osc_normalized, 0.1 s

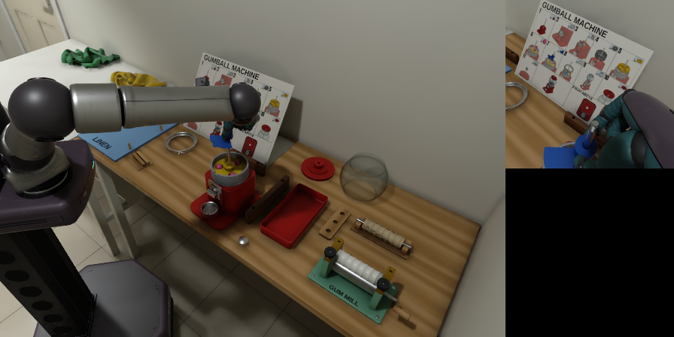R 550 30 267, -33 24 -91, 53 85 3, 11, tips 15 30 124, 15 65 125, 7 45 63, -10 43 56, -22 41 51. Base. Camera 485 -736 823, 13 73 -67, 99 -17 0

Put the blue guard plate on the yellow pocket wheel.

[0.000, 0.003, -0.094, 0.002, 0.005, 0.001, 1.00, 0.000, 0.000, 0.000, 0.000, 0.000, 0.000, 0.000, 0.000, 0.000, 0.000, 0.000, 0.000, 0.000, 0.000, 0.000, 0.000, 0.000, 0.000]
